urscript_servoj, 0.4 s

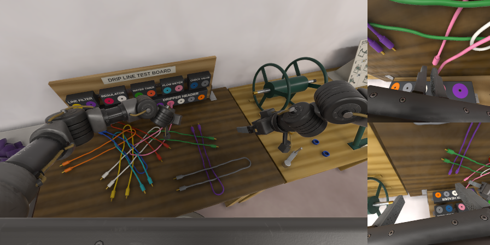R joints 72 60 -82 133 -62 -35 124, 481 -272 215, 51 24 -82, -43 90 -1, 110. L joints 58 16 -83 81 -43 -49 109, 621 51 63, 55 -16 -82, 29 96 0, 10. Torso joints 859. Base. Head 0 54. Camera 123 -1 725, 58 0 -81, 0 -100 0
servoj([1.2527, 1.0473, -1.4399, 2.3145, -1.0734, -0.6179, 2.1682]) # right
rq_move(0) # right
servoj([1.0145, 0.2843, -1.4497, 1.4127, -0.7586, -0.8479, 1.9020]) # left
rq_move(232) # left
set_torso([0.859])
set_base([0.000, 0.000, 0.0000])
set_head([-0.0013, 0.9476])

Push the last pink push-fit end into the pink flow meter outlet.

servoj([1.2533, 1.0462, -1.4402, 2.3155, -1.0749, -0.6191, 2.1706]) # right
servoj([1.0001, 0.2603, -1.4771, 1.3396, -0.6819, -0.8204, 1.8478]) # left
